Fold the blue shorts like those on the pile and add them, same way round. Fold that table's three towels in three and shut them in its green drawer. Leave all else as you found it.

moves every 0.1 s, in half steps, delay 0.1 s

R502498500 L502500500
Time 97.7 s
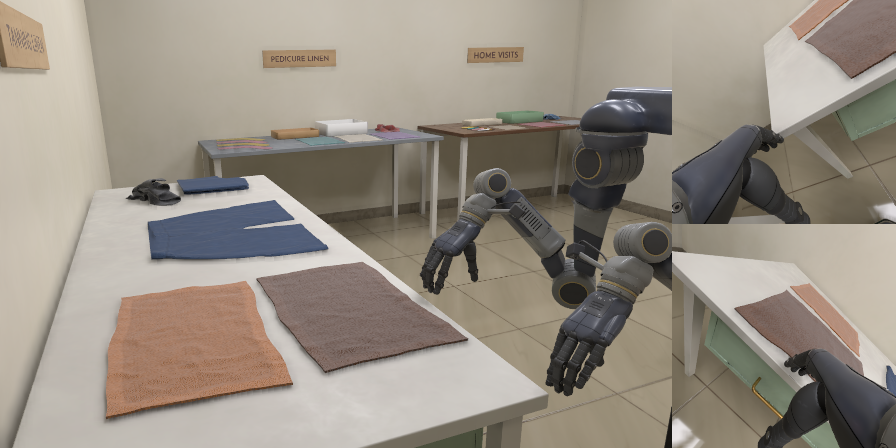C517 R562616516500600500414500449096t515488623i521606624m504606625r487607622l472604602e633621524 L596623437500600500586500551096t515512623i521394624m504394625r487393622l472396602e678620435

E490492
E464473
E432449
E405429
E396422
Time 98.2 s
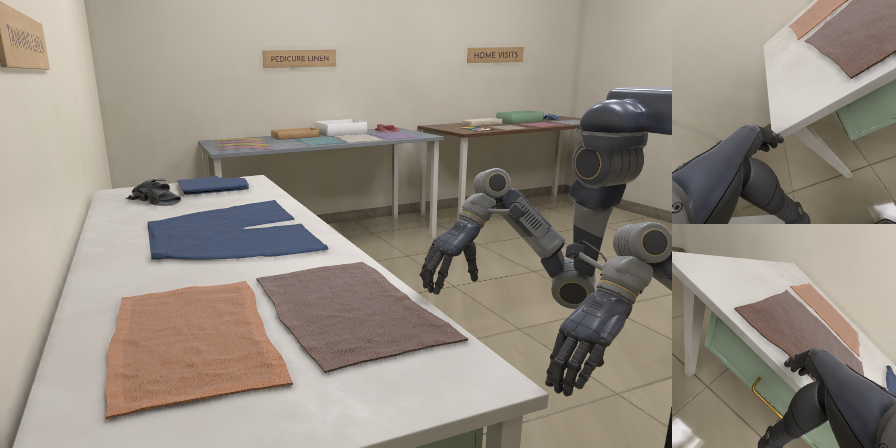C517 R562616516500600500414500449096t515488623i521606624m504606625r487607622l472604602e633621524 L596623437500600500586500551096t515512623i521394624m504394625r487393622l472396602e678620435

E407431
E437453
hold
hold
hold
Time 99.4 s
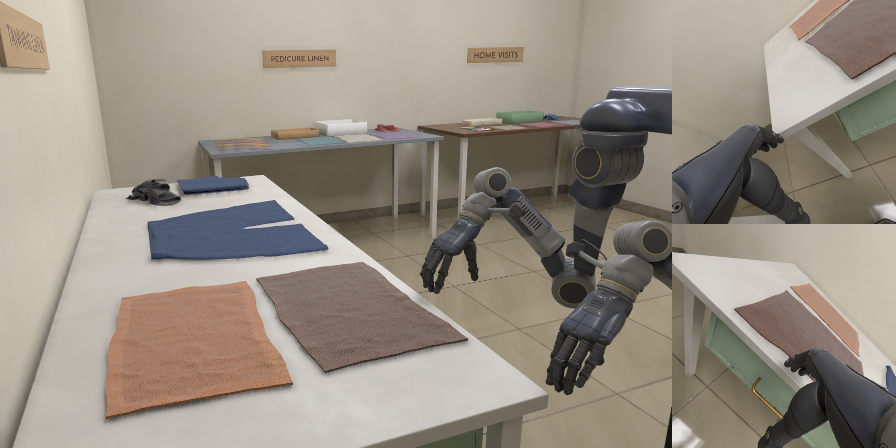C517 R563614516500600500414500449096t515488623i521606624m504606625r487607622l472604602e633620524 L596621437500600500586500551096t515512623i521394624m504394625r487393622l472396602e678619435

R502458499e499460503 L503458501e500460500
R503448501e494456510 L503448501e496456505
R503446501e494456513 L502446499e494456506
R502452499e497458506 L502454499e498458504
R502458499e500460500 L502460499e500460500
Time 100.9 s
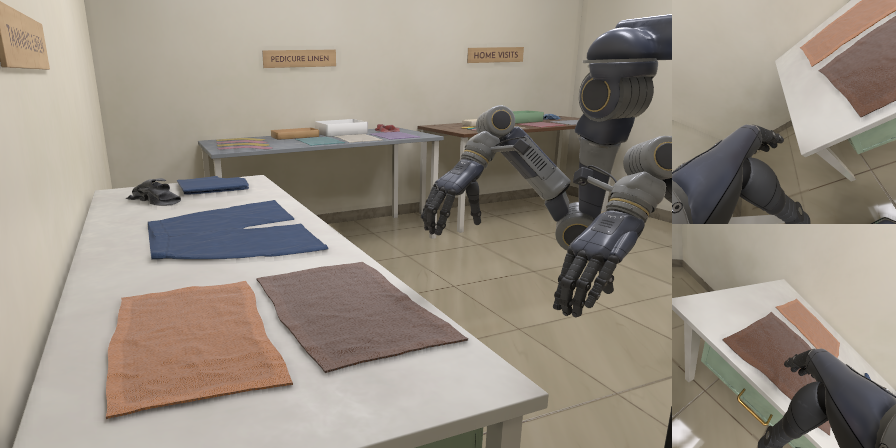C517 R562581516500600500414500449096t515488623i521606624m504606625r487607622l472604602e633587524 L596588437500600500586500551096t515512623i521394624m504394625r487393622l472396602e678585435

hold
hold
hold
hold
hold
B501497499
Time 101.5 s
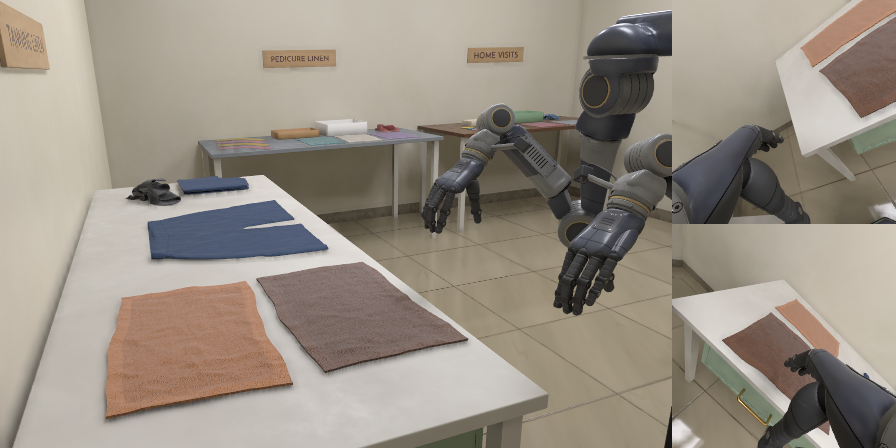C517 R563581516500600500414500449096t515488623i521606624m504606625r487607622l472604602e633586523 L596588437500600500586500551096t515512623i521394624m504394625r487393622l472396602e678585435

R502498499 B502492496
B504486494
B506480492
B507475489
B508470487
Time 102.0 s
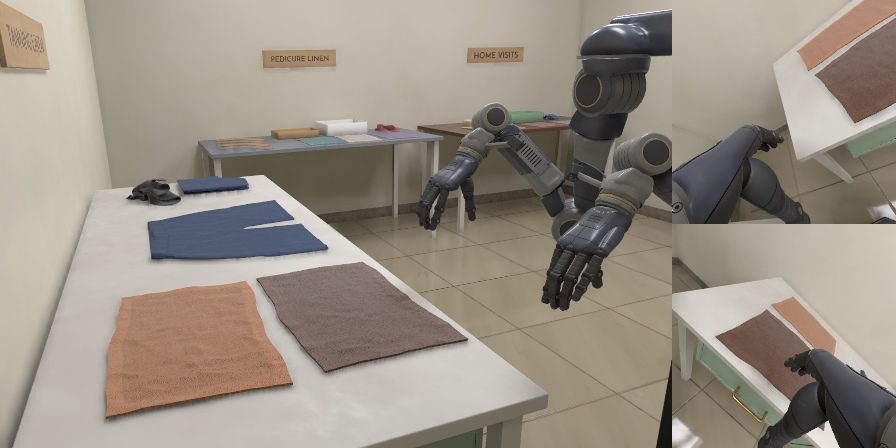C517 R558581523500600500413500451096t515488623i521606624m504606625r487607622l472604602e628586531 L591588443500600500587500549096t515512623i521394624m504394625r487393622l472396602e671585441

B509465485
B511460483
B512456481
B512452479
B513449477
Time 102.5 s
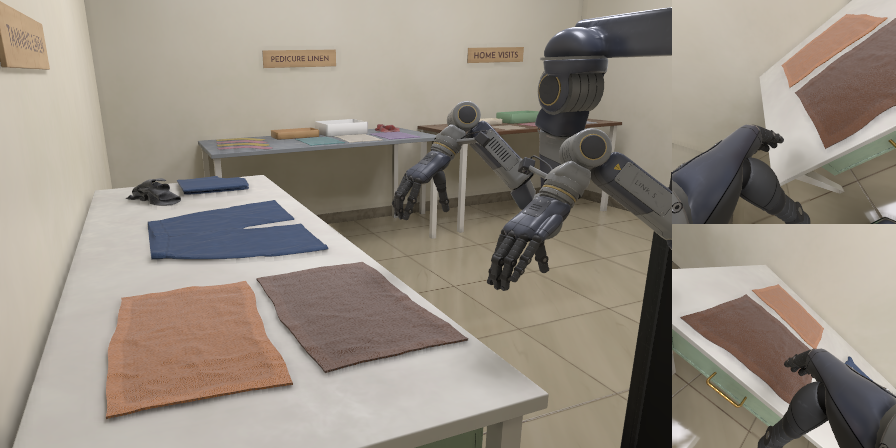C517 R546581547500600500410500457096t515488623i521606624m504606625r487607622l472604602e615586551 L573588465500600500590500543096t515512623i521394624m504394625r487393622l472396602e652585458

B514445476
B515442475
B516439474
B517437473
B517435472
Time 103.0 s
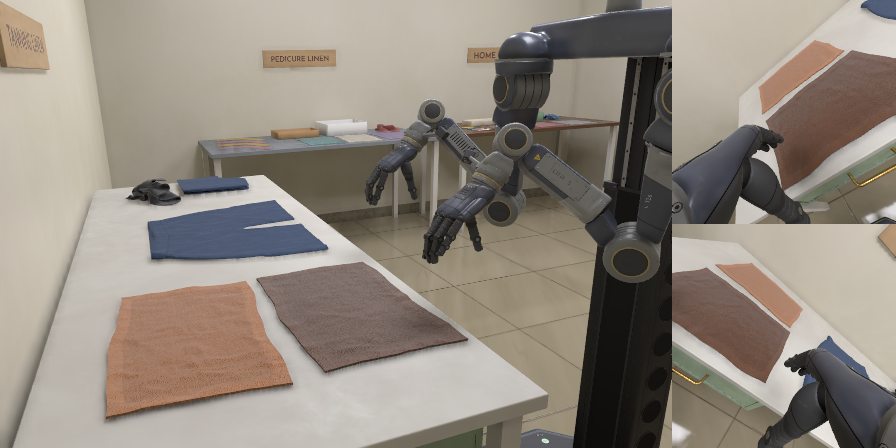C517 R531581583500600500406500465096t515488623i521606624m504606625r487607622l472604602e600586581 L550588499500600500594500534096t515512623i521394624m504394625r487393622l472396602e628585485

B517434471
B517434471
B517433471
B517433471
B517434471
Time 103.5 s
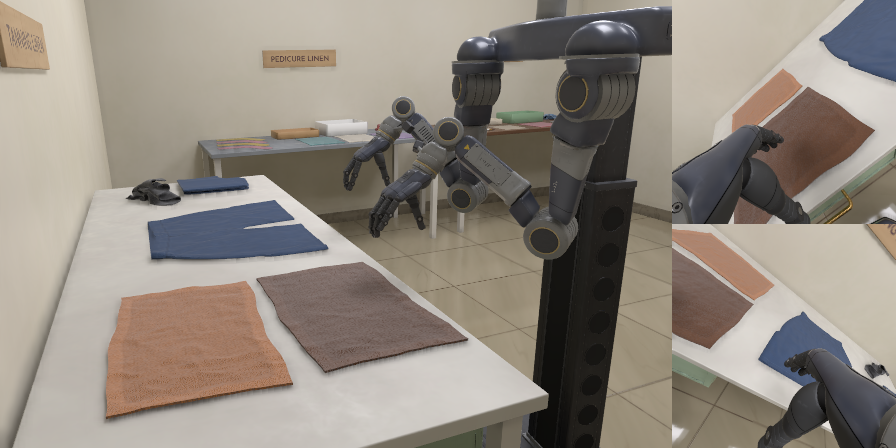C517 R518581626500600500403500476096t515488623i521606624m504606625r487607622l472604602e587586617 L528588541500600500597500524096t515512623i521394624m504394625r487393622l472396602e603585519

B517435471
B516436472
B516438473
B515440474
B515443476
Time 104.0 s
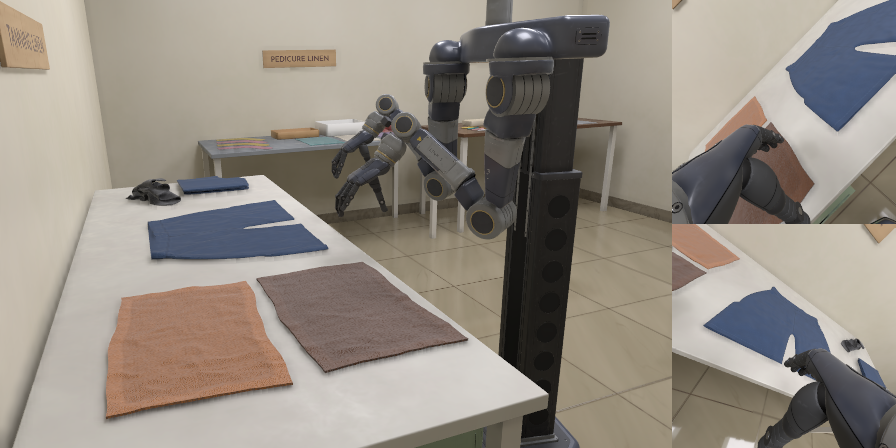C517 R510581669500600500401500487096t515488623i521606624m504606625r487607622l472604602e578586652 L511588583500600500599500513096t515512623i521394624m504394625r487393622l472396602e584585552

B514446477
B513450478
B512454480
B511459482
B510463484
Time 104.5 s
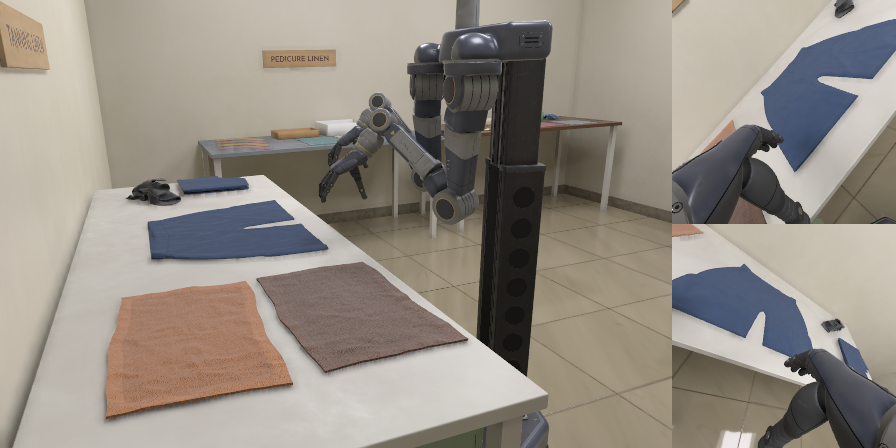C517 R507581704500600500400500495096t515488623i521606624m504606625r487607622l472604602e573586679 L501588618500600500600500505096t515512623i521394624m504394625r487393622l472396602e571585580

B509467486
B508472488
B506478490
B505483492
B503489495
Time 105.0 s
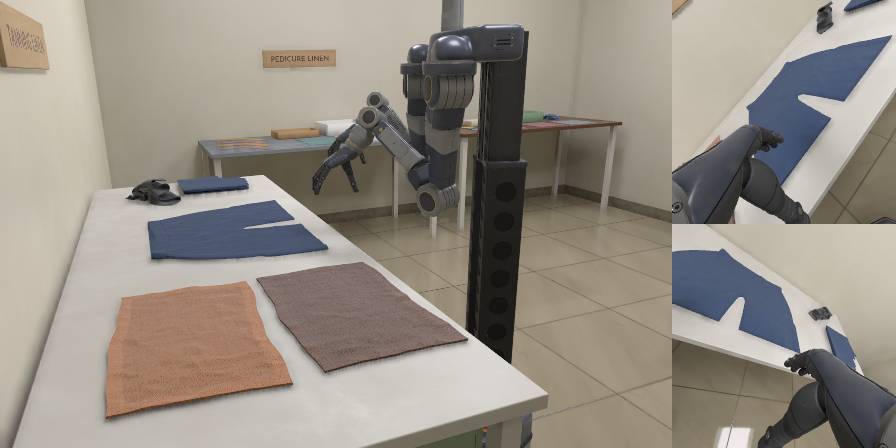C517 R507581723500600500400500500096t515488623i521606624m504606625r487607622l472604602e572586694 L496588638500600500600500500096t515512623i521394624m504394625r487393622l472396602e565585595

B502494498
B502496499
B505492497
B510484495
B517475492
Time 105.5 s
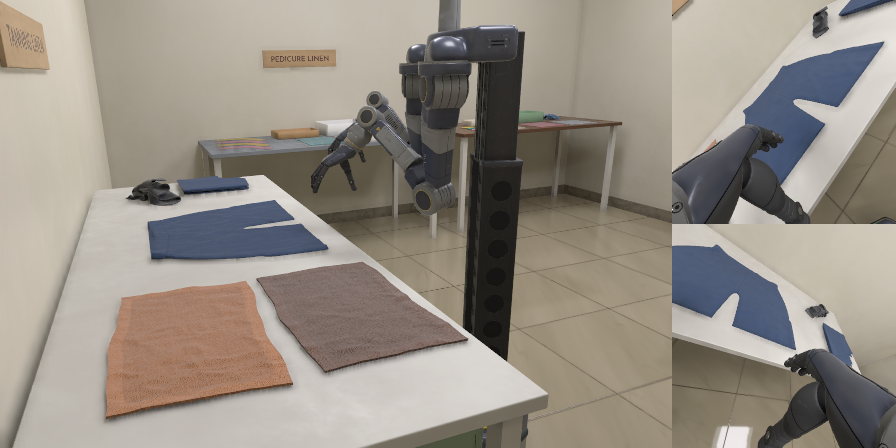C517 R507580727500600500400500501096t515488623i521606624m504606625r487607622l472604602e570586700 L495588642500600500600500499096t515512623i521394624m504394625r487393622l472396602e562585600

B522467490
B526460487
B529455486
B532450484
B535447483
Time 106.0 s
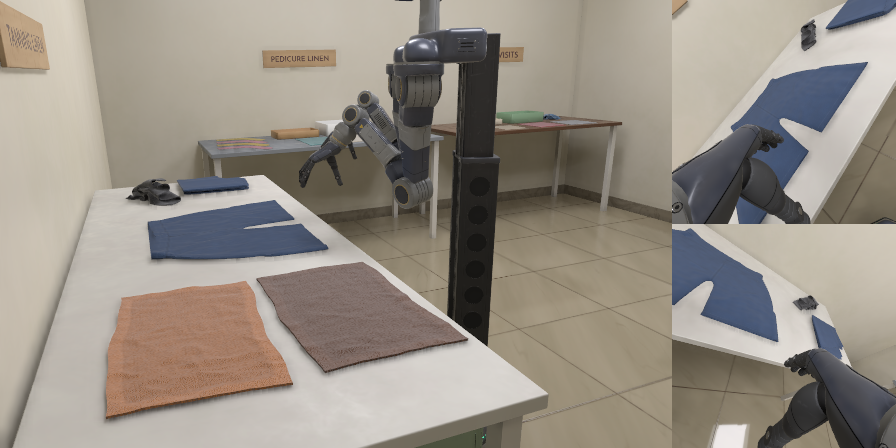C517 R497581753500600500400500506096t515488623i521606624m504606625r487607622l472604602e559586723 L482588668500600500600500494096t515512623i521394624m504394625r487393622l472396602e547585624

B536445482
B536444482
B536444483
B535446483
B532450484
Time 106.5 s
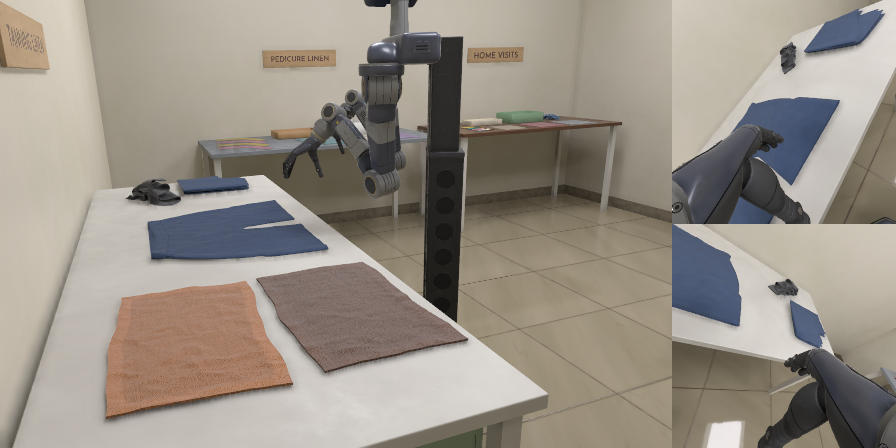C517 R487581790500600500401500512096t515488623i521606624m504606625r487607622l472604602e546586756 L465588706500600500599500488096t515512623i521394624m504394625r487393622l472396602e527585658

B529455486
B526461488
B521467489
B516475492
B511483495
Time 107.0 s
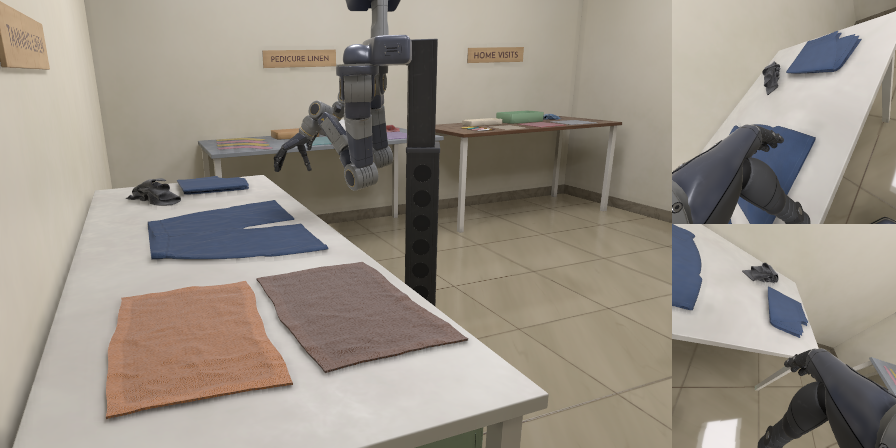C517 R481581817500600500401500517096t515488623i521606624m504606625r487607622l472604602e539586778 L455588735500600500598500483096t515512623i521394624m504394625r487393622l472396602e516585680

B506491497
hold
hold
hold
hold
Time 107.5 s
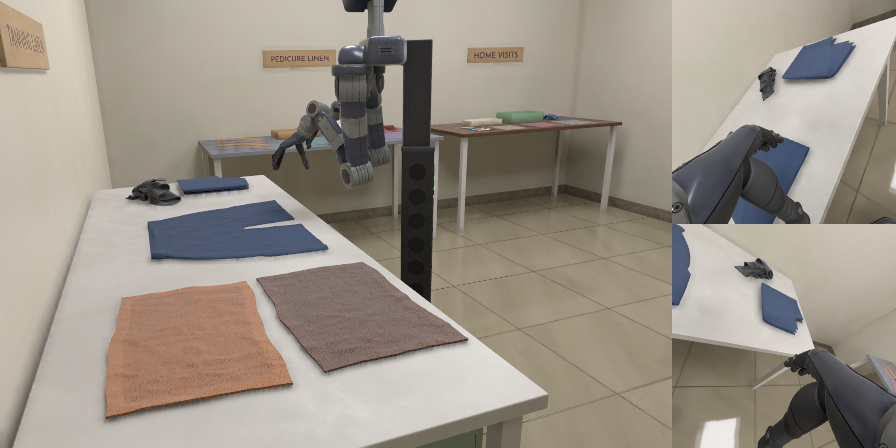C517 R480581820500600500402500518096t515488623i521606624m504606625r487607622l472604602e538586780 L454588738500600500598500482096t515512623i521394624m504394625r487393622l472396602e515585683

hold
hold
hold
hold
E503501
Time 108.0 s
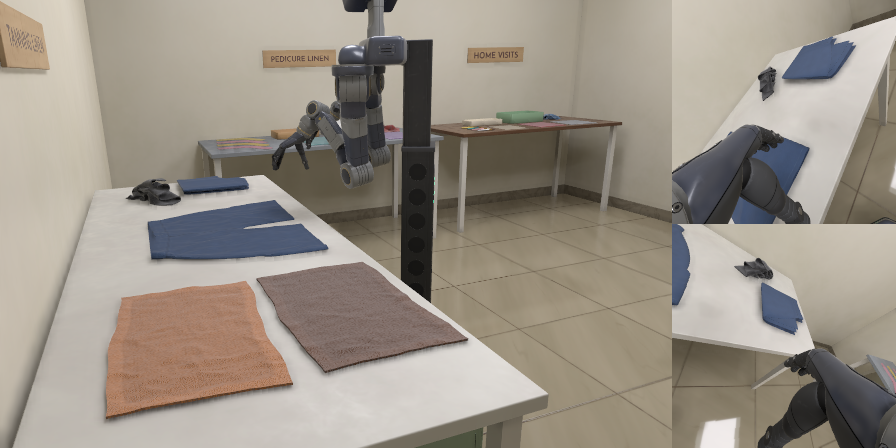C517 R480581821500600500402500518096t515488623i521606624m504606625r487607622l472604602e538586780 L454588739500600500598500482096t515512623i521394624m504394625r487393622l472396602e515585683

E517503
E543508
E575514
E606520
E630525
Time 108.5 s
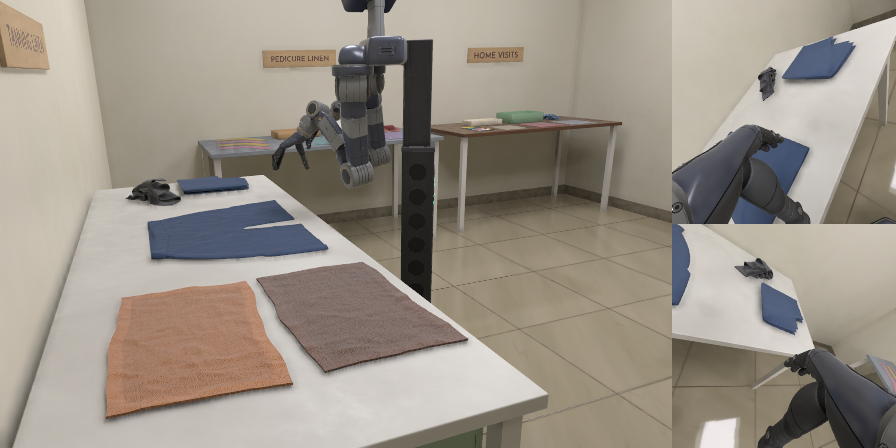C517 R480581821500600500402500518096t515488623i521606624m504606625r487607622l472604602e538586780 L454588739500600500598500482096t515512623i521394624m504394625r487393622l472396602e515585683

E646528
E651529
E645528
E628525
E603520
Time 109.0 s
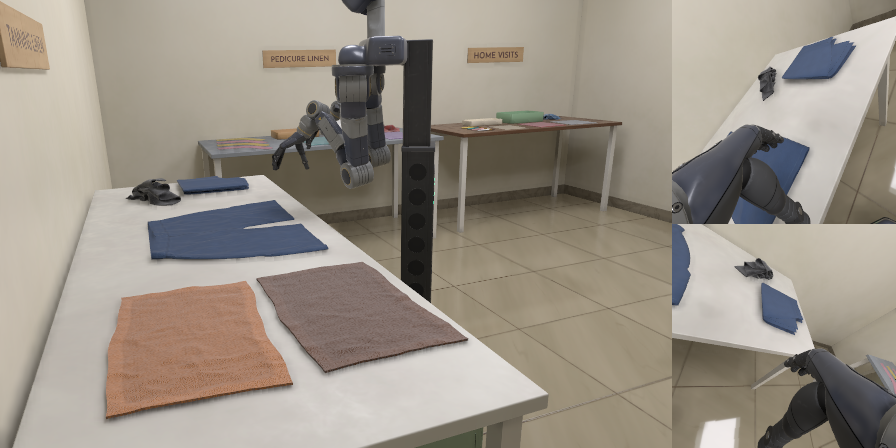C517 R480581821500600500402500518096t515488623i521606624m504606625r487607622l472604602e538586780 L454588739500600500598500482096t515512623i521394624m504394625r487393622l472396602e515585683

E570514
hold
hold
hold
hold
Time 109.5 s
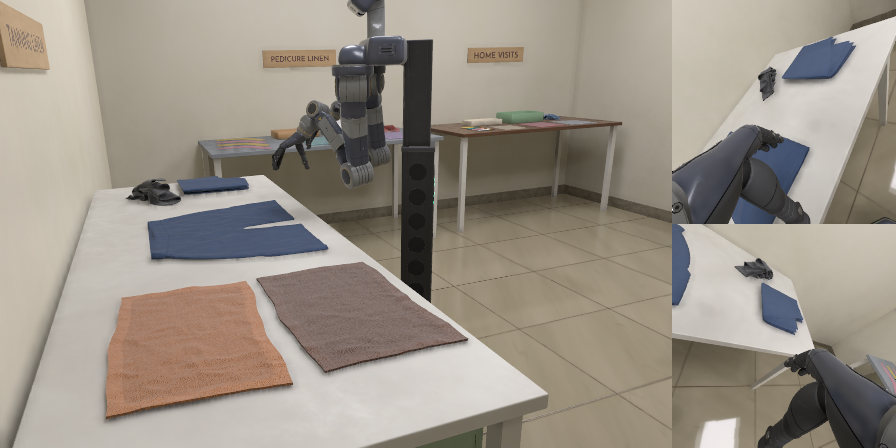C517 R480581821500600500402500518096t515488623i521606624m504606625r487607622l472604602e538586780 L454588739500600500598500482096t515512623i521394624m504394625r487393622l472396602e515585683

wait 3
B500500501
B500500506
B501499515
B501498523
B501497530
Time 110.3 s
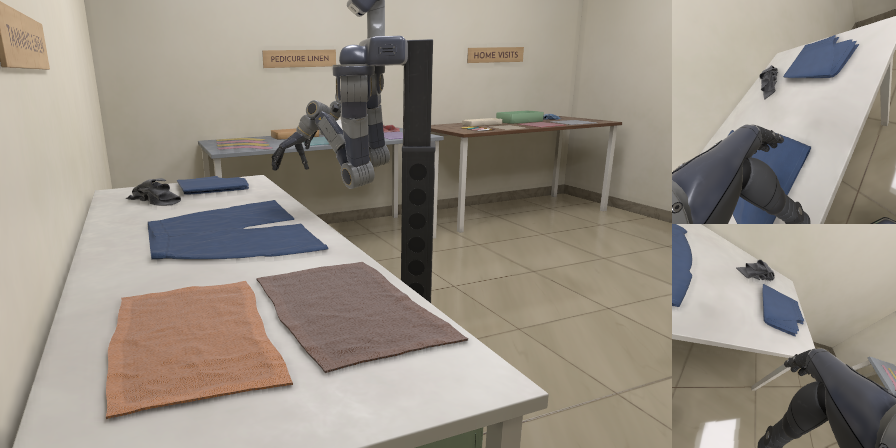C517 R477581819500600500401500515096t515488623i521606624m504606625r487607622l472604602e535586781 L453588736500600500599500485096t515512623i521394624m504394625r487393622l472396602e516585683

B502497537
B502497545
B502496552
B502496557
B503496563
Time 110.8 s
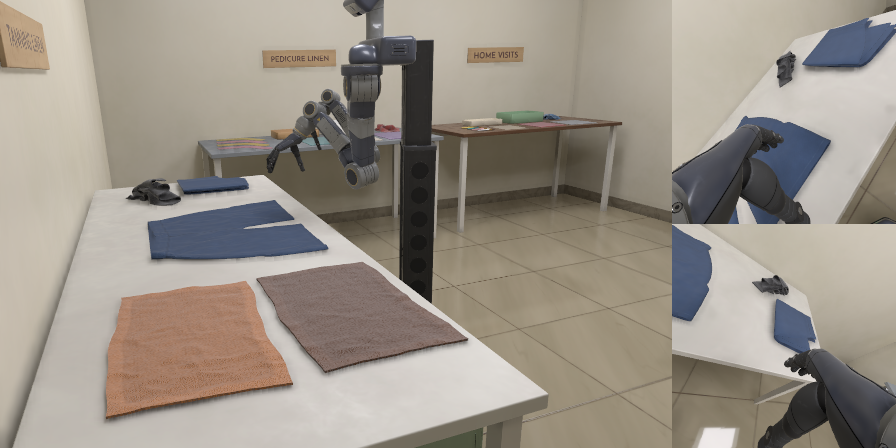C517 R459581809500600500400500498096t515488623i521606624m504606625r487607622l472604602e523586781 L450588723500600500600500502096t515512623i521394624m504394625r487393622l472396602e520585681

B503495568
B504494572
B504494575
B504494578
B503494580
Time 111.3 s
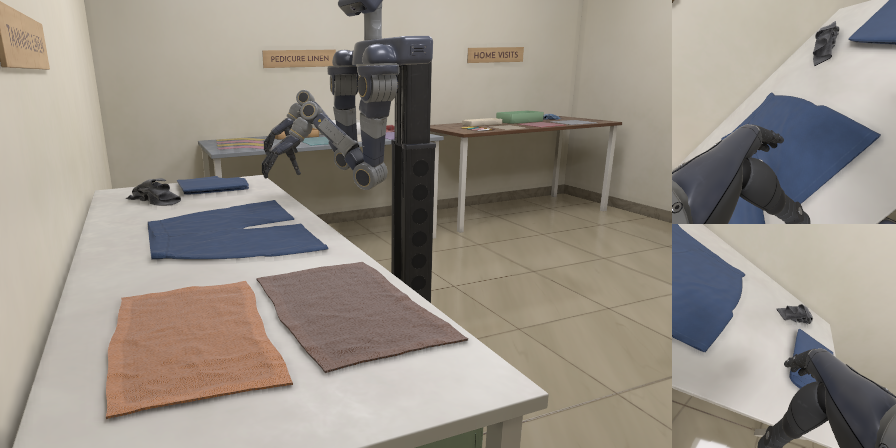C517 R434581787500600500404500471096t515488623i521606624m504606625r487607622l472604602e502586776 L448588702500600500596500528096t515512623i521394624m504394625r487393622l472396602e528585680

B504494582
B504495582
B504494582
B504494580
B504494579
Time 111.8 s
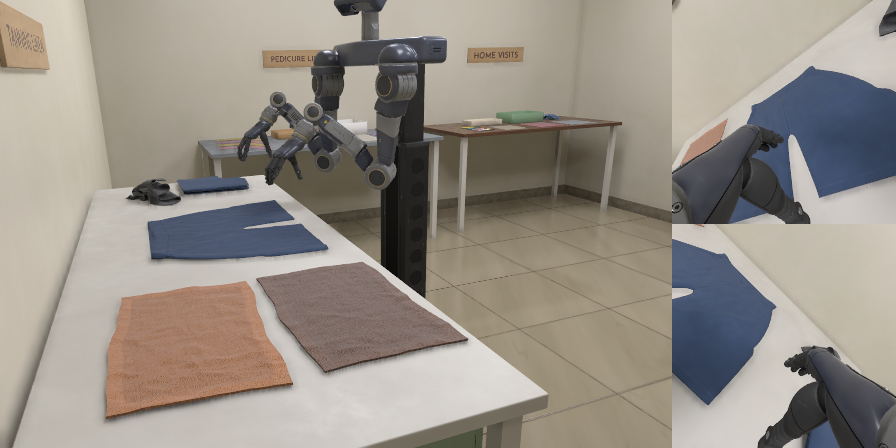C517 R415581753500600500418500443096t515488623i521606624m504606625r487607622l472604602e483586765 L454588677500600500582500557096t515512623i521394624m504394625r487393622l472396602e537585681

B503495576
B503495573
B503495568
B503495563
B503495558
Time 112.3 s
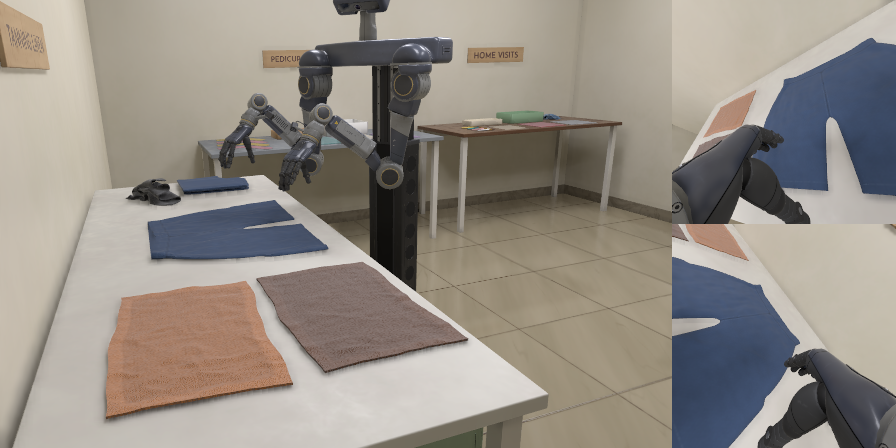C517 R407581720500600500437500423096t515488623i521606624m504606625r487607622l472604602e469586750 L466588657500600500563500577096t515512623i521394624m504394625r487393622l472396602e544585684

B503496552
B502497546
B501497539
B501498532
B501498524
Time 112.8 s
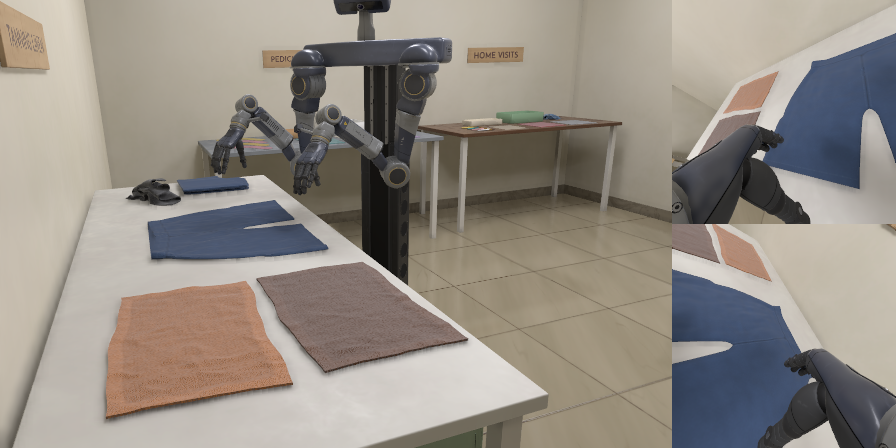C517 R406581698500600500452500413096t515488623i521606624m504606625r487607622l472604602e463586740 L476588647500600500549500587096t515512623i521394624m504394625r487393622l472396602e548585687

B501499516
B500499508
hold
hold
R502498502
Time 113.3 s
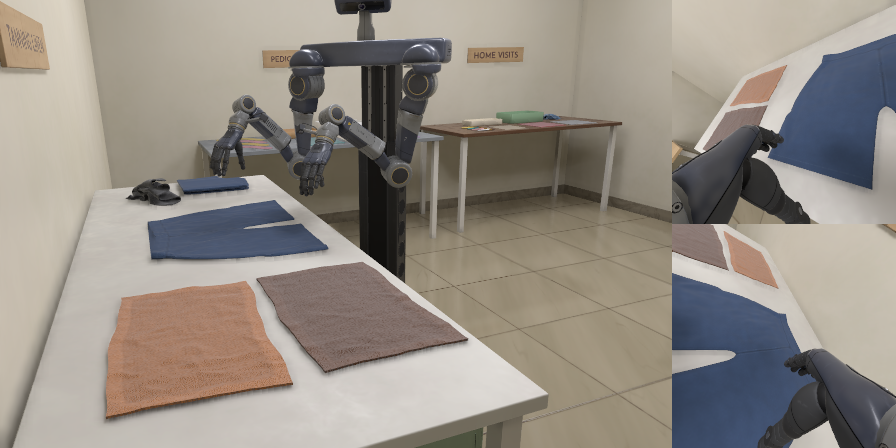C517 R407581693500600500455500411096t515488623i521606624m504606625r487607622l472604602e462586738 L478588645500600500545500589096t515512623i521394624m504394625r487393622l472396602e548585687

hold
hold
hold
E491500
E466502
E433504
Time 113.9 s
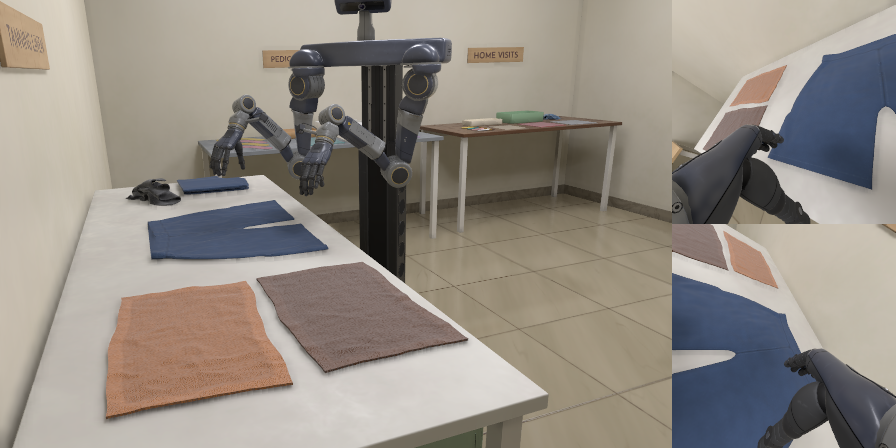C517 R407581693500600500455500411096t515488623i521606624m504606625r487607622l472604602e462586738 L478588645500600500545500589096t515512623i521394624m504394625r487393622l472396602e548585687

E401506
E380508
E376508
E389507
E418505
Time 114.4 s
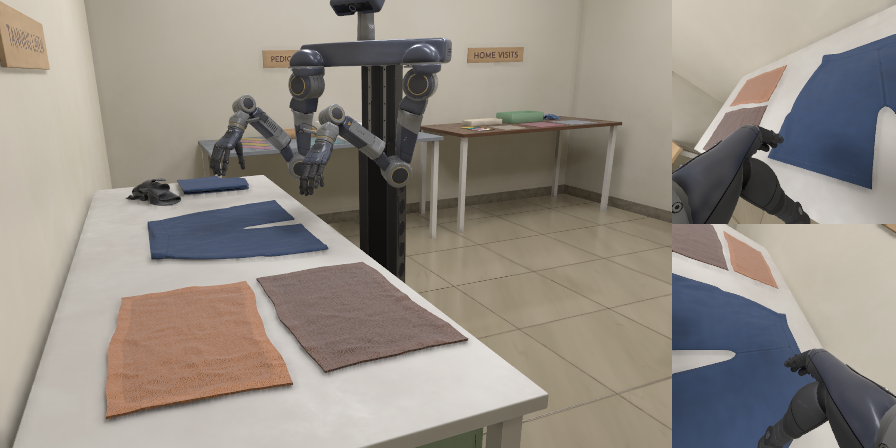C517 R407581693500600500455500411096t515488623i521606624m504606625r487607622l472604602e462586738 L478588645500600500545500589096t515512623i521394624m504394625r487393622l472396602e548585687

hold
hold
hold
hold
hold
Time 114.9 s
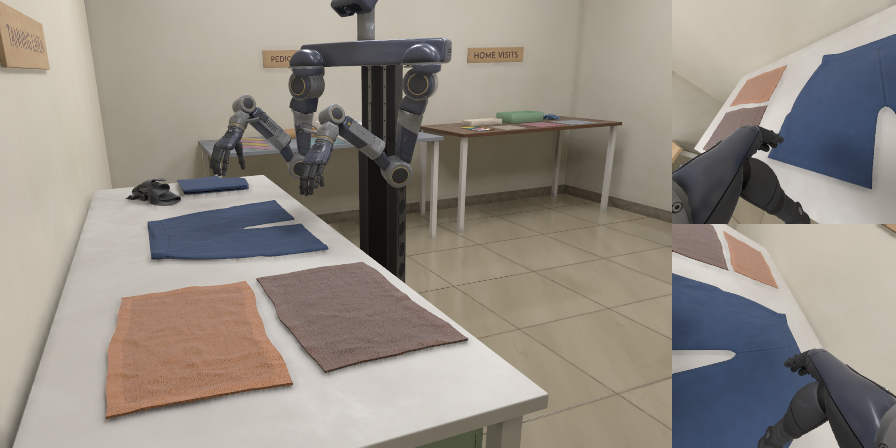C517 R407581693500600500455500411096t515488623i521606624m504606625r487607622l472604602e462586738 L478588645500600500545500589096t515512623i521394624m504394625r487393622l472396602e548585687

hold
hold
R501498491500498500500t500506501i500494501m500493500r500493500l500495503 L502498497500508500500t500494501i500506501m500507500r500507500l500505503
R497500479499496502500t500512501i500488501m500488500r500488500l500491505 L504498490500516500500t500489501i500512501m500512500r500512500l500509505
R493500465501492503500t500512501i500487501m500488500r500488500e480498495 L505498484500522500500t500488501i500513501m500512500r500512500
R493500455501490503500t500513500i500488500m500488500r500488500l501490504 L503498480499530502500t500487500i500512500m500512500r500512500l501510504
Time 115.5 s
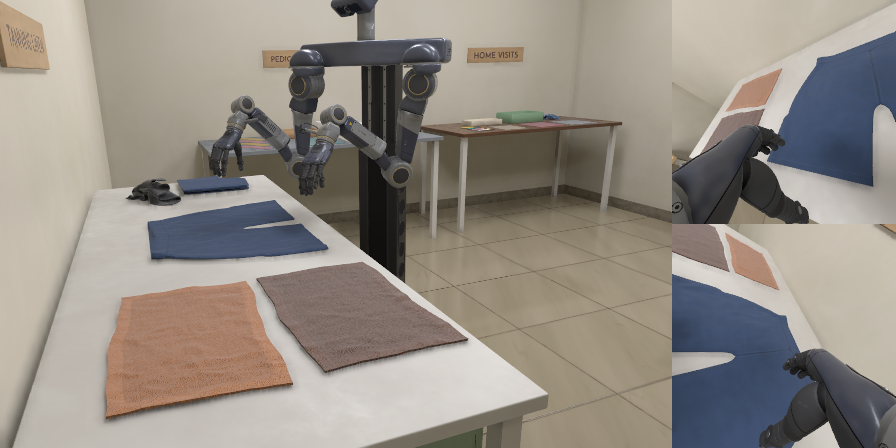C517 R406581689499600500458500409082t515498624i521594626m504596625r488596622l472597606e459586737 L478588643501600500554500584082t515502624i521406626m504404625r488404622l472403606e549586686

R490500451499490502500t500512500i500489500m500488500r500488500l501490503 L504498479499532502500t500488500i500511500m500512500r500512500l501510503
R489500453499490502500t500504500i500501500m500497500r500494500l501493502 L504496479500532500500t500496500i500499500m500503500r500506500l501507502
R492500453499488502500t500512500i500494500m500497500r500494500l500494501 L503496480500534500500t500488500i500506500m500503500r500506500l500506501
R492500453501488503500t500503500i500497500m500497500 L503498480500534500500t500497500i500503500m500503500
R490500451501490503500t500504500i500497500m500495500 L504498479499532502500t500496500i500503500m500505500r500504500
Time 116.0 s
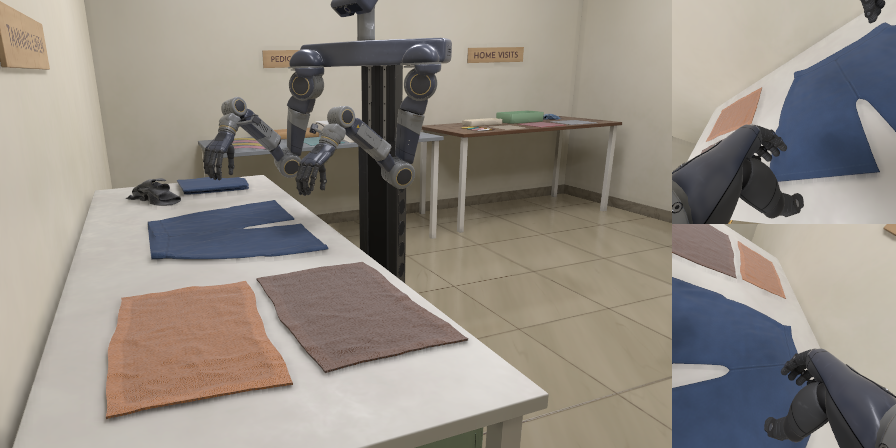C517 R402582675498600501468500405058t515513625i521584626m504586625r488584622l473585609e449583738 L479587637501600500578499563058t515488625i521416626m504414625r488416622l473415609e549586684

R490500451498490503500t500501500i500499500m500499500 L504498479501532503500t500497500i500501500m500501500r500502500
R490502451498490503500t501517498i500492499m500497499r500499500 L504498479502534501500t501482497i500509499m500504499
R489502453499490502500t500499500i500498500m500498500 L504498479500534500500t500501500i500502500m500502500
R489500453499490502500t500496500 L504498479500532500500t500505500
R491500454501490503500i500503500 L504498479500532500500
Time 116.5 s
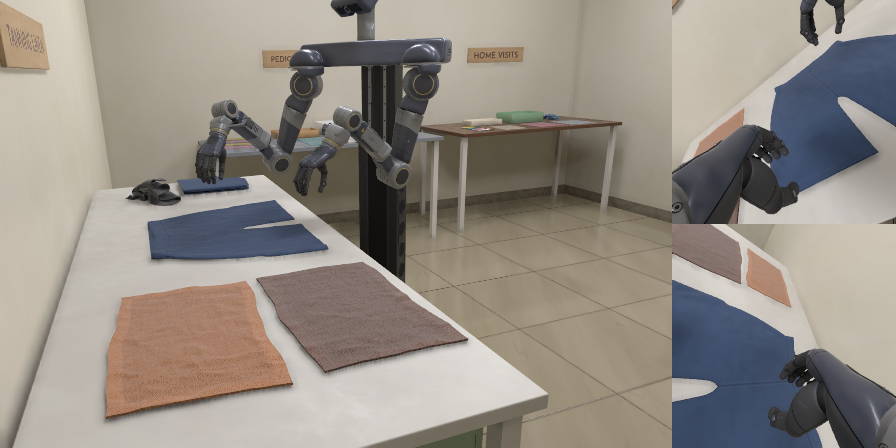C517 R399582662496600500477499403051t515516624i521581626m504582625r488583622l473585610e439580735 L479587631500600500593500536050t515484624i521419626m504418625r488418622l473415609e544585681

R492500453501490503500 L504496479500532500500i500499500
R490500451499490502500e464480487 L504496479500534500500
R489500453498488503500 L503498480500534500500
R491500454498488503500 L503498480499532502500e466484479
R492500453499490502500 L504498479499532502500
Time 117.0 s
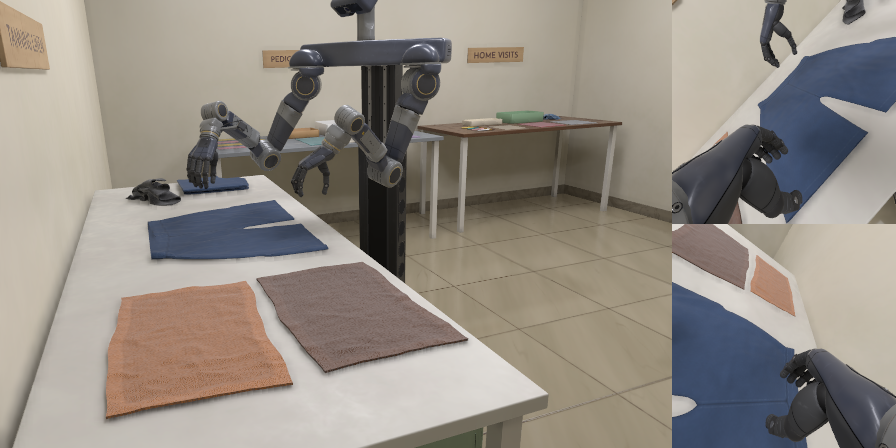C517 R395583649494600500487499401055t515512624i521582625m504582625r488582622l473585609e431575731 L479587626500600500600500508055t515488624i521418626m504418625r488418622l473415609e538582676

R489500453499490502500 L504498479500534500500
R489500453501490503500 L504498479500532500500
R490500451501490503500 L502496478500532500500
R492500453498490503500 L503496480500534500500
R491500454498490503500 L503498480500534500500
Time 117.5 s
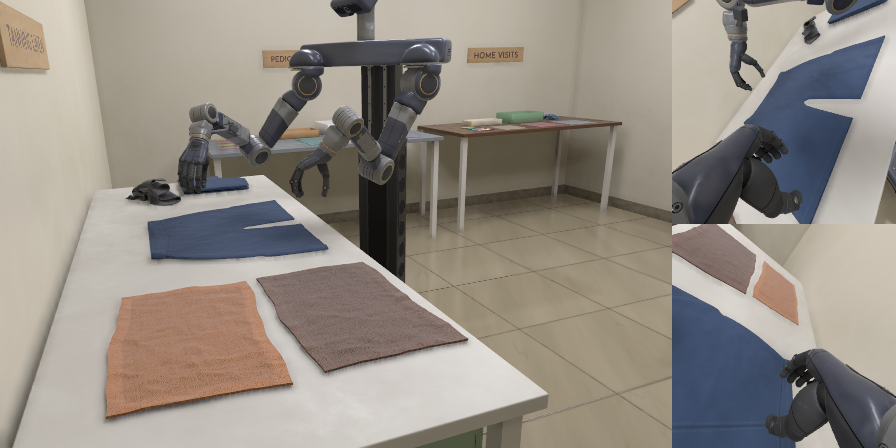C517 R392584634493600499498499400055t515512624i521582625m504582625r488582622l473585610e422569722 L479586619500600500596500473055t515488624i521418626m504418625r488418622l473415609e529577666

R489500453499490502500 L504498479500532500500
R489500453499490502500 L504498479500532500500
R492500453501490503500 L503496480499532502500e502484452
R492500453501488503500 L501496479499532502500e527492434
R492500453498488503500 L504498479500532500500e539490426
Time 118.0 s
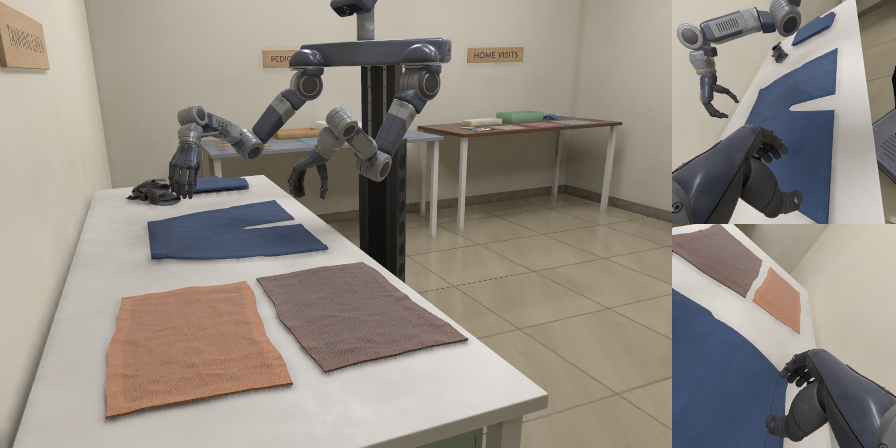C517 R388584621491600499508500400055t515512624i521582625m504582625r488582622l473585609e417562712 L479586613500600500583500444055t515488624i521418626m504418625r488418622l473415609e529573653

R489500453498490503500 L505500480500532500500e536484428
R489500453499490502500 L505498480500534500500e529478435
R491500454499490502500 L503498480500534500500e521472440
R491500454501490503500 L501498479500532500500e517466442
R489500453501490503500 L503498480502532501500e514464447
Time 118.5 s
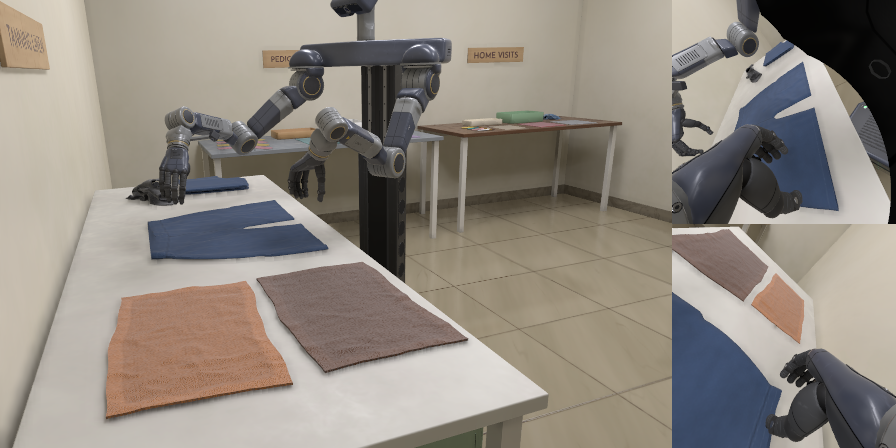C517 R385585608490599498518500402055t515512624i521582625m504582625r488582622l473585609e414553701 L479586607501600500561499421055t515488624i521418626m504418625r488418622l473415609e537566635

R489500453498490503500 L504496479501532503500e509460451
R491500454498490503500 L503496480499532502500e504458455
R494498464499492502500 L502496485500526500500e502460463
R497498475499494502500 L505498489500518500500e499470476
Le498484487
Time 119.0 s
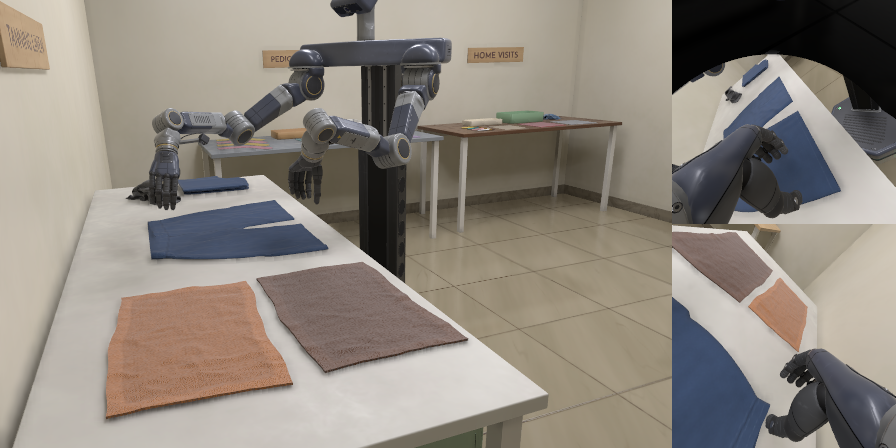C517 R382586596488599497526500404055t515512624i521582625m504582625r488582622l473585609e415544689 L479585602500600500539500408055t515488624i521418626m504418625r488418622l473415609e538557625

hold
R502498504 L503498502500500500500
hold
L502500501
hold
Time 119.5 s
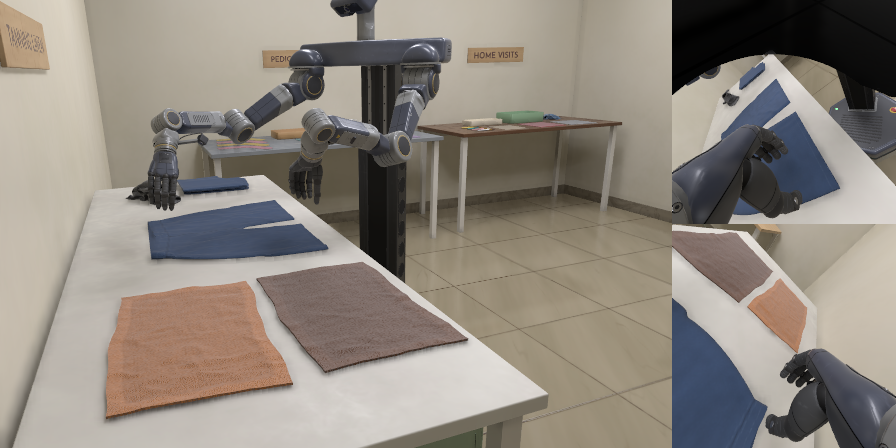C517 R381586596488599496526500404055t515512624i521582625m504582625r488582622l473585609e415544689 L480585602500600500538500408055t515488624i521418626m504418625r488418622l473415609e538556625

hold
R505496503 L503498502
R507496504 L505496503
hold
hold
hold
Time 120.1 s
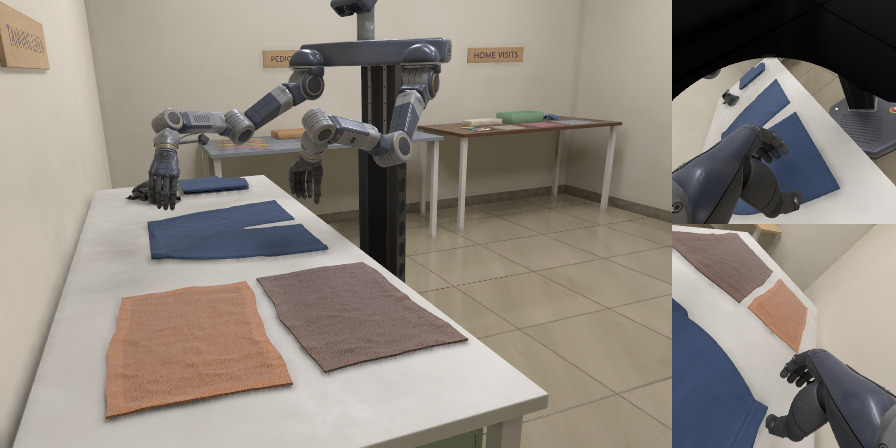C517 R382585596488599496526500404055t515512624i521582625m504582625r488582622l473585609e415544689 L480585602500600500538500408055t515488624i521418626m504418625r488418622l473415609e538557625

R503500502 L502504501
R503512502e499506494 L503514502e499512497
R503528502e499522494 L502528504e499528497
R502540501e501534494 L502542501e499538497
R502546501e504540493 L502548501e499540497
R503546502e504540493 L502546501e500540500
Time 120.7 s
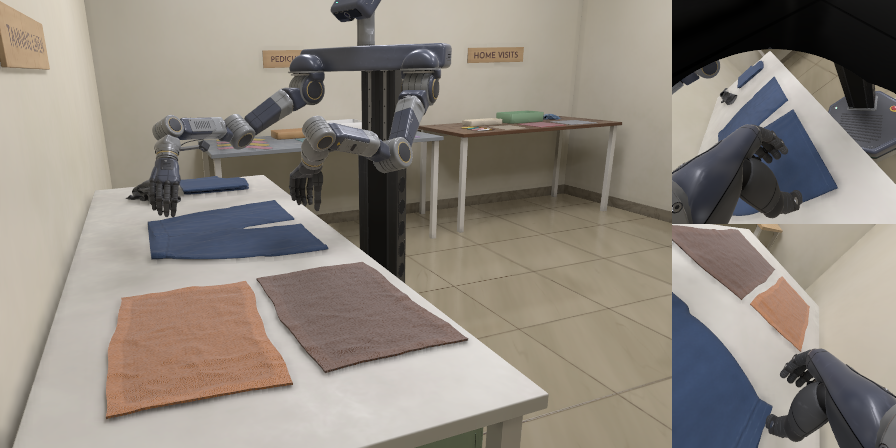C517 R382593596488599497526500404055t515512624i521582625m504582625r488582622l473585609e415552689 L480593602500600500538500408055t515488624i521418626m504418625r488418622l473415609e539565625

R503538502e501536494 L503538502e498536499
R503534502e501532494 L503536502e498536499
R503532502e501532494 L503534502e499534497
R503532502e501532494 L502532501e498534496
R503530502e499532494 L502530501e498534496
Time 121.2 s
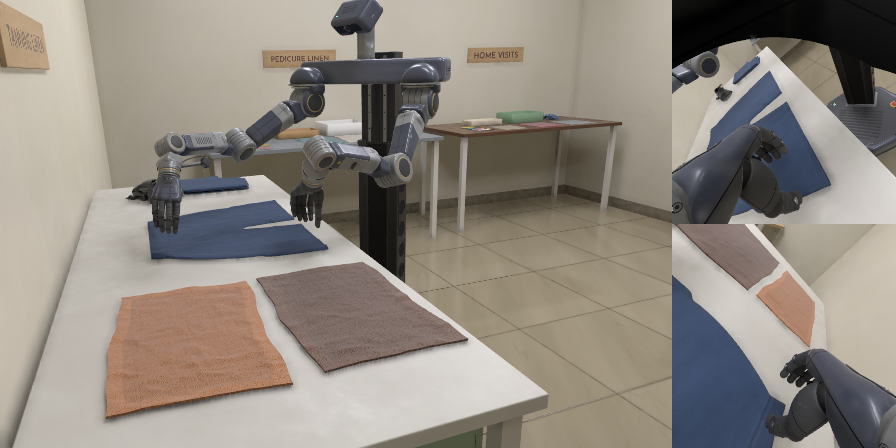C517 R382604596488599496526500404055t515512624i521582625m504582625r488582622l473585609e415563689 L480604602500600500538500408055t515488624i521418626m504418625r488418622l473415609e539575625

R502520501e499526494 L502522501e496528495
hold
hold
hold
L503500502
